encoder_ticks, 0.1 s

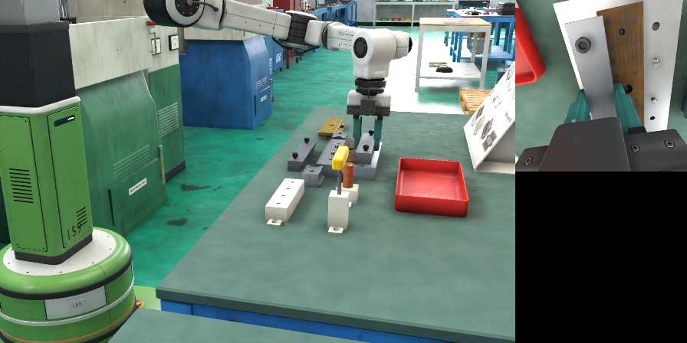R joints -56 78 93 98 -77 -89 46, 787 40 53, 0 0 -100, -100 -3 0, 35. Torso joints 393. Base. Camera 911 -1238 398, -28 91 -31, 96 29 -1
1407,2933,3109,3163,1167,1040,2575,35,393,0,0,2048

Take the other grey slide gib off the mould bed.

1406,2941,3100,3171,1158,1030,2571,0,393,0,0,2048
